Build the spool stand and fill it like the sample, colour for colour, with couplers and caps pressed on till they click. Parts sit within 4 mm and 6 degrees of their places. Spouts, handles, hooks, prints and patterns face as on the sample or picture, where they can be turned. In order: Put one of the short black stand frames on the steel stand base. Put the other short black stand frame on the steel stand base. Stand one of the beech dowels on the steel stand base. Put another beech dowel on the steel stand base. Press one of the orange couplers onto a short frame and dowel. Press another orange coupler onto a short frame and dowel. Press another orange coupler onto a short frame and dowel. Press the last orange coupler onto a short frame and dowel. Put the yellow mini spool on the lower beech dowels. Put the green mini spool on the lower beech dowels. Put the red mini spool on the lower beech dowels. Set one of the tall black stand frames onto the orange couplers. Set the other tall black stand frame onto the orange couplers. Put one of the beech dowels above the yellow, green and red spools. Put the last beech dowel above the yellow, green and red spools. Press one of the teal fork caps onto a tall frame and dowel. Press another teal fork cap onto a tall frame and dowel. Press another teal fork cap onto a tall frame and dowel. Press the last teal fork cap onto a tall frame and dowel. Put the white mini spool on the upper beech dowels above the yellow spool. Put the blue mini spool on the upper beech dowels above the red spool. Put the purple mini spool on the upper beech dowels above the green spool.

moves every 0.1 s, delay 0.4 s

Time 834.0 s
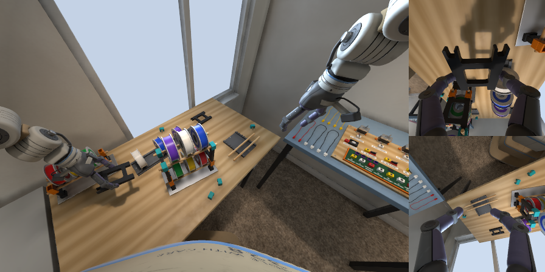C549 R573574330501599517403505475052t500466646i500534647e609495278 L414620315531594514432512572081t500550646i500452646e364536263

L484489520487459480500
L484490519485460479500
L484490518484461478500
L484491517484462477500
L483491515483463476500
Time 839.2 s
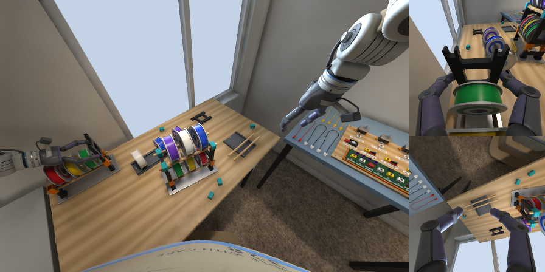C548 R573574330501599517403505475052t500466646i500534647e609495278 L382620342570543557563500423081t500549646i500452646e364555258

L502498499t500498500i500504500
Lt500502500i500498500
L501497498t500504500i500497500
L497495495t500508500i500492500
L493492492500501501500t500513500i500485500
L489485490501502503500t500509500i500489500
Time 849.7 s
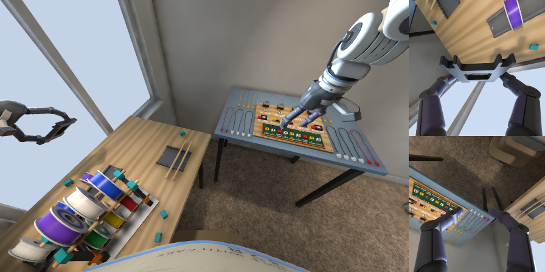C549 R573573330501599517403505475052t500466646i500534647e609495278 L372584338519588543435545438081t500551646i500454646e362532256

hold
B500500501
B497502507
B492504520
B487507534
B483509546
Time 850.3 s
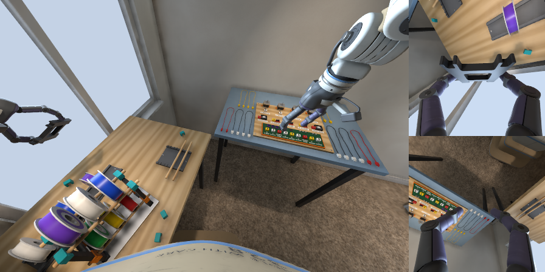C549 R573573330501599517403505475052t500466646i500534647e609495278 L371582336520589541440544433081t500551646i500454646e362531256

B479511557
B475513566
B473514570
B472514571
B473514570
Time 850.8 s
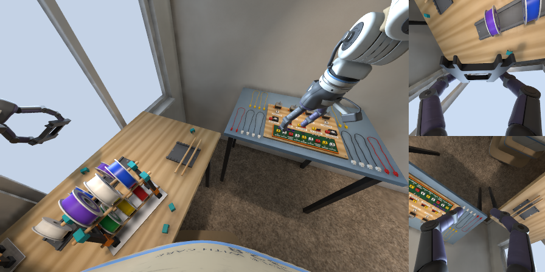C549 R573573330501599517403505475052t500466646i500534647e609495277 L371582336520589541440544433081t500551646i500454646e362531256

B475513566
B477512559
B481510550
B486507538
B491505524
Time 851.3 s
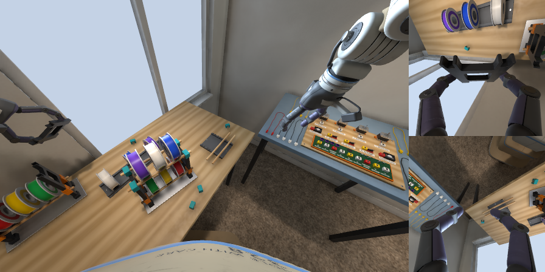C548 R574573330501599517403505475052t500466646i500534647e609495278 L371582336520589542440545434081t500551646i500454646e363531256

B496502510
hold
hold
hold
hold
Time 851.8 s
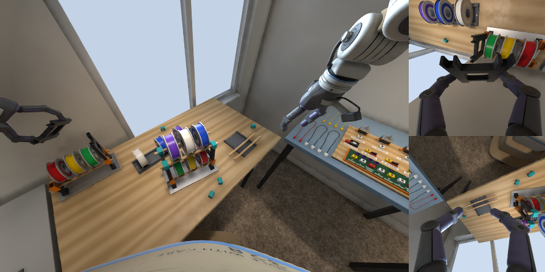C548 R574573330501599517403505475052t500466646i500534647e609495278 L371582337520589542440545434081t500551646i500454646e363531257

hold
hold
hold
L496500496500498499500
L488504493499496497500
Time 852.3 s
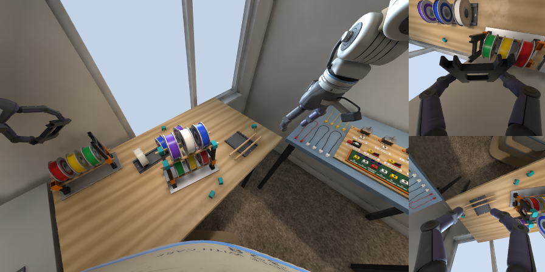C549 R573573330501599517403505475052t500466646i500534647e609495278 L371582336520589541440544433081t500551646i500454646e362531256

L479508489497489491500
L471511484495480484500
L465515479493474479500
L462519475491471476500
L467521473490471475500
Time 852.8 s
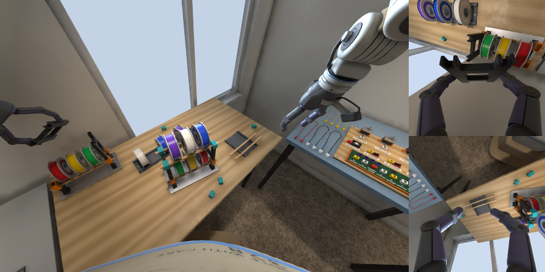C549 R573573330501599517403505475052t500466646i500534647e609495278 L367584335521589541445546430081t500551646i500454646e362532255

L473523472489470474500e509498527
L481525476487469473500e510507529
L489526480485469472500e507519520
L498526485486476474500
L503525490488481477500
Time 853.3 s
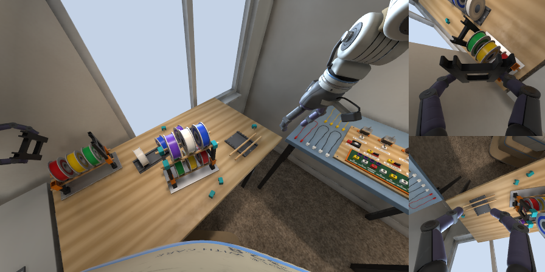C548 R574573330501599517403505475052t500466646i500534647e609495278 L350594324537583542502544410081t500551646i500454646e363532258

L505519495492488486500
L503513498497495495500
L502506499
hold
L502498498500500500500
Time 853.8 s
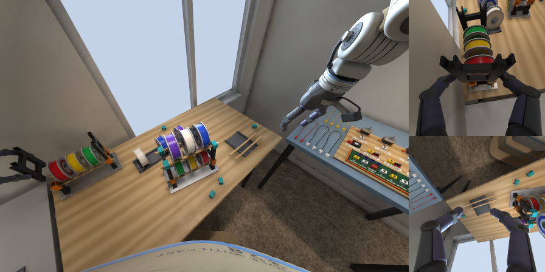C549 R574573330501599517403505475052t500466646i500534647e609495278 L345609315554572543559504419081t500551646i500454646e366542266

hold
hold
hold
hold
hold
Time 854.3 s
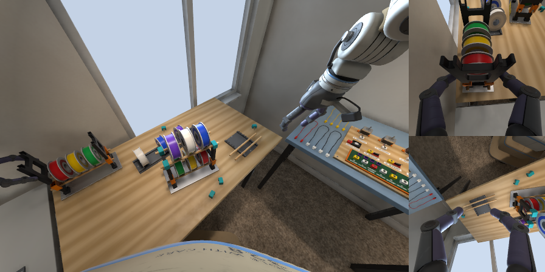C549 R574573330501599517403505475052t500466646i500534647e609495278 L346613315556571543562499422081t500551646i500454646e366545265

hold
hold
L502500499
L501502499501500501500
hold
L502499498
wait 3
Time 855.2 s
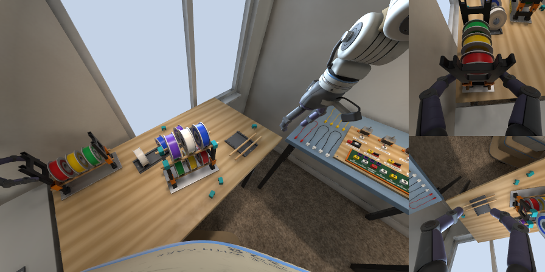C549 R574573330501599517403505475052t500466646i500534647e609495278 L345614315555571544562500422081t500551646i500454646e365546265

L501499499
L501501499
L502502498
L502503498
L501503498
L501503499
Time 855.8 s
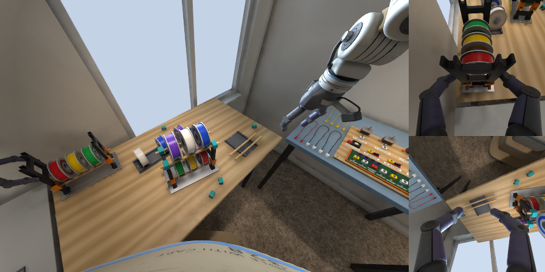C549 R574573330501599517403505475052t500466646i500534647e609495278 L345614315555571544562500422081t500551646i500454646e365546265

L502504499
L502504499
L501505499
L501506498
hold
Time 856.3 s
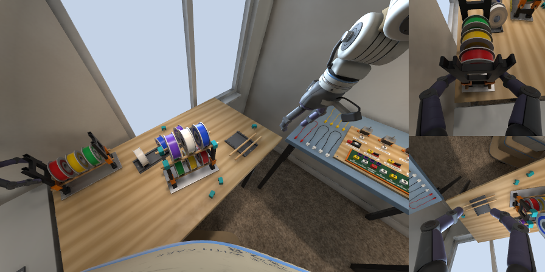C549 R574573330501599517403505475052t500466646i500534647e609495278 L345617315556571544562500422081t500551646i500453646e365548264

hold
L502501499
hold
Lt500464494i500553484
L501499499t500485500i500524498
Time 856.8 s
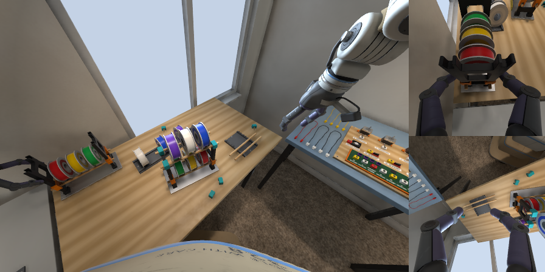C548 R573573330501599517403505475052t500466646i500534647e609495278 L345619315556570544562500422081t500550646i500453646e366550264

L501498499500500500500t500501500i500499500
Lt500503500i500498500
Lt500504500i500496500
L499494496t500512500i500487500
L496489494t500510500i500487500
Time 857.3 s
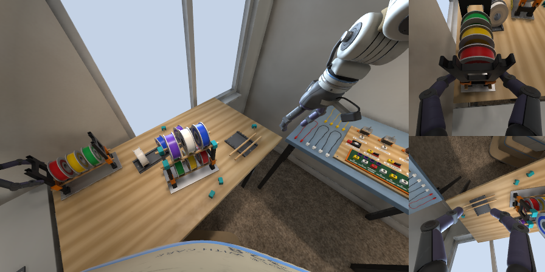C549 R573573330501599517403505475052t500466646i500534647e609495278 L345619315556571544562499422082t500551646i500453647e366550265

L493482491502499501500t500505500i500492500
L491475489504498502500t500499500
L497467493507500504500
L507462498509504506500
L521465506510510506500
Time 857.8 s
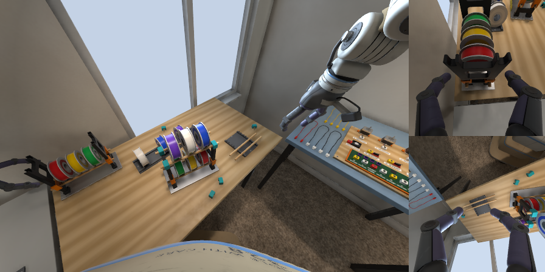C549 R574573330501599517403505475052t500466646i500534647e609495278 L344617313555571544562500422107t500563646i500439647e366549264

R501499499 L533471512510515506500e498481492
L534480512508516506500e495487484
L529486509506515505500e496493487
L523491507504512504500
L518494506503508503500
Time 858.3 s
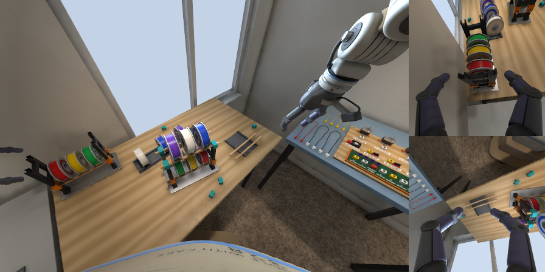C549 R574573330501599517403505475052t500466646i500534647e609495278 L346600314553568551555518419106t500562646i500439647e364539262

L512496503502505501500
L506498500500502500500
L502498499
hold
hold
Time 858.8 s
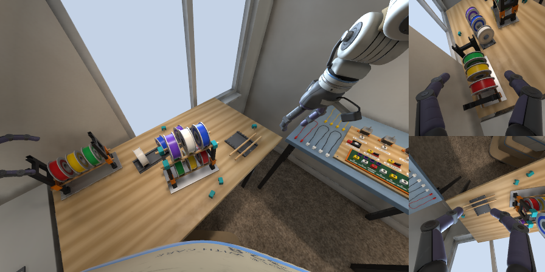C549 R573573330501599517403505475052t500466646i500534647e609495278 L359595319558568545535529411106t500562646i500439647e362535254

hold
B502497501
B507491504
B513483508
B519476511
B525469514
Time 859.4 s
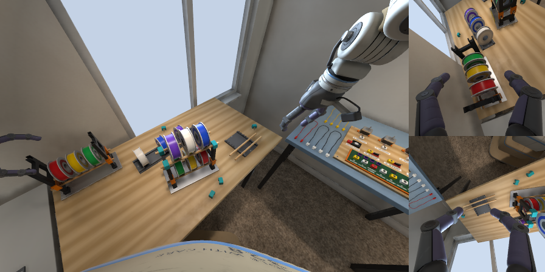C548 R573573330501599517403505475052t500466646i500534647e609495278 L359595319558568544534529410106t500562646i500439647e362535255

B530463517
B534457520
B537454521
B540450523
B542448524
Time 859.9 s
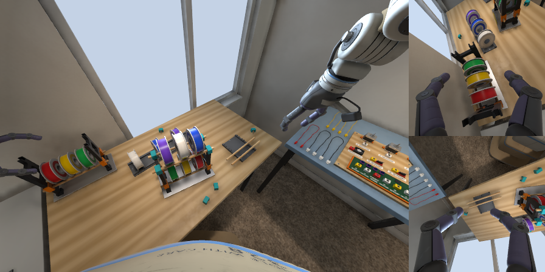C548 R574573331501599517403505475052t500466646i500534647e610495278 L360595319559568544534529410106t500562646i500439647e363535256

B542448524
B542449524
B542448524
B539451522
B536455520
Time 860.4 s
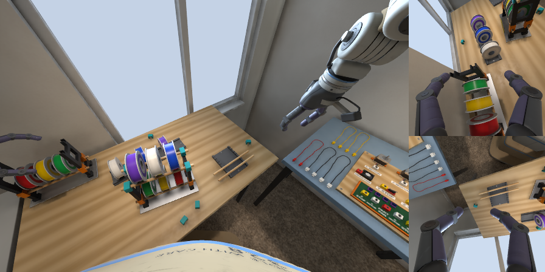C548 R574573330501599517403505475052t500466646i500534647e609495278 L359595319558568544534529411106t500562646i500439647e362535256

B532460519
B527466516
B523471513
B518477510
B512485507
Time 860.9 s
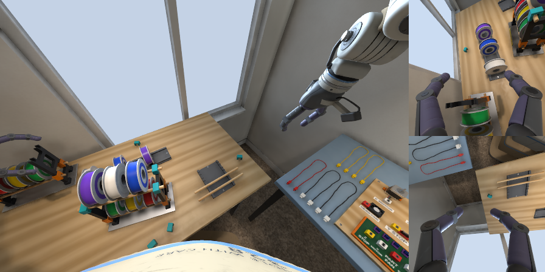C549 R573573330501599517403505475052t500466646i500534647e608495278 L359595319558568544534529410106t500562646i500439647e361535255

B505493503
hold
hold
hold
hold
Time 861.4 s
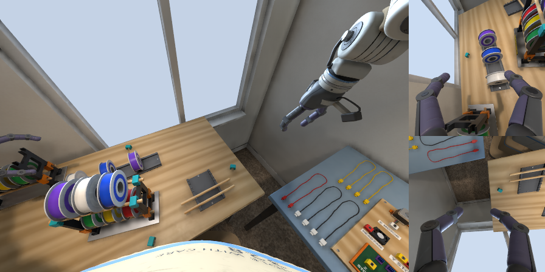C549 R573574330501599517403505475052t500466646i500534647e608495277 L359595318558568544534529410106t500562646i500439647e361535254

hold
hold
hold
hold
hold
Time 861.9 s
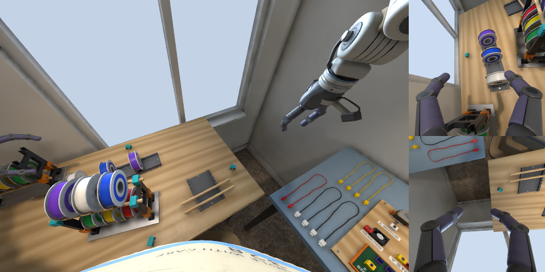C548 R573573330501599517403505475052t500466646i500534647e609495278 L359595319559568544534529410106t500562646i500439647e362535255

L508498501499502500500t500497500i500502500
L516498503498504501500t500487500i500512500
L525498506498509504500
L535499508499515507500i500511500
L547500510502523511500t500496500i500512500
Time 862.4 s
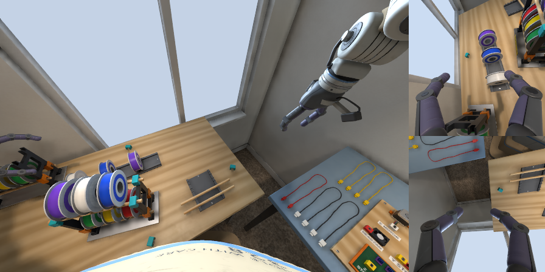C549 R573573330501599517403505475052t500466646i500534647e609495278 L359595319558568544534529411106t500562646i500439647e362535255

L555500509505528514500t500497500i500512500
L559501507507529514500t500495500i500512500
L561502504508528513500t500493500i500512500
L563502502508526512500t500492500i500512500e506491515
L564502501508526511500t500489500i500512500e509488522
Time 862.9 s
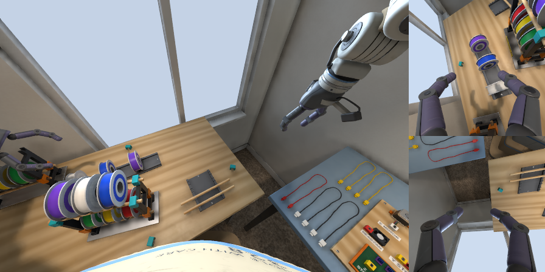C549 R574573330501599517403505475052t500466646i500534647e609495278 L375596323560575529508530405079t500549646i500453647e362534256

L562503499507526510500t500488500i500513500e514487530
L563504499507526509500t500488500i500507500e519486536
L564504499507527508500t500488500i500506500
L562504498506527507500i500501499
L561506496506527506500t500492498i500516495
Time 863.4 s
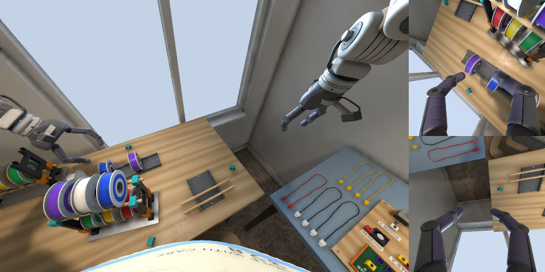C549 R573573330501599517403505475052t500466646i500534647e609495278 L408598325549587511452537420050t500538646i500472647e365530263

L561508495506528506500t500496500i500502500e543490543
L561512492507529505500t500492498i500511497e546493540
L558515489507529503500t500483494i500521490e546498534
L556519485508530502500t500501501i500495502
L552522481509530501500
